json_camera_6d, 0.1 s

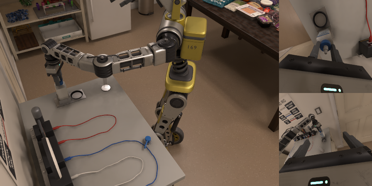R -125 -504 1430, -78 59 -20, -53 -45 72, 110. L -420 -63 1344, 0 73 68, -9 68 -73, 35. Base. Camera 1016, 0 -73 -68
{"right": {"position": [-0.125, -0.504, 1.430], "rotation": [-0.340, -0.664, -0.666, -0.525, -0.453, 0.720], "gripper": 0.110}, "left": {"position": [-0.420, -0.063, 1.344], "rotation": [0.996, 0.066, -0.064, -0.091, 0.681, -0.727], "gripper": 0.035}, "base": [0.000, 0.000, 0.000]}

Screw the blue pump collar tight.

{"right": {"position": [-0.125, -0.504, 1.430], "rotation": [-0.340, -0.664, -0.666, -0.525, -0.453, 0.720], "gripper": 0.110}, "left": {"position": [-0.419, -0.063, 1.343], "rotation": [0.996, 0.067, -0.065, -0.093, 0.680, -0.727], "gripper": 0.045}, "base": [0.000, 0.000, 0.000]}
